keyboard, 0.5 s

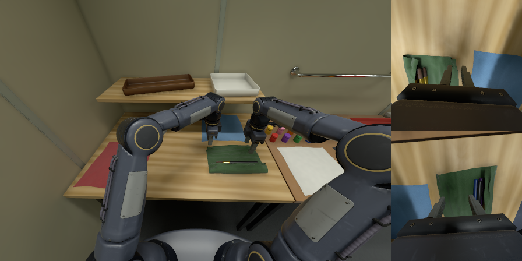R 260 484 422, 0 100 0, 0 0 -100, 58. L 73 492 464, 0 100 0, 0 0 100, 22. Base. Head 0 42. Camera 549, 0 67 74, 100 0 0

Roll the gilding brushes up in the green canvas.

R> d11 f17 w32 x12 L> d30 f16 s3
